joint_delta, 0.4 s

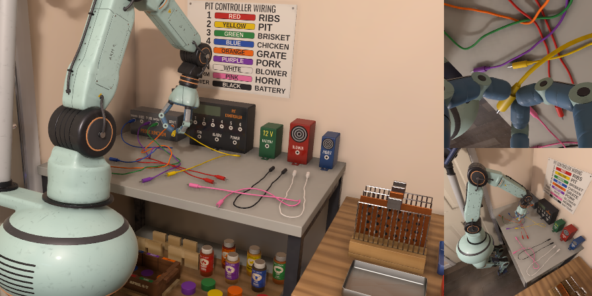R joints 10 9 112 8 64 54, 347 -33 126, -21 14 -97, 34 -92 -21, 6, tips 0 -16 133, 5 4 133, -8 7 131. Torso joints 237. Base. Camera -882 -749 529, 87 39 -30, 42 -91 4

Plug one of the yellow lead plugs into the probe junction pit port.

R422529434431535332494t500512492i487491488m510492491 B500500500
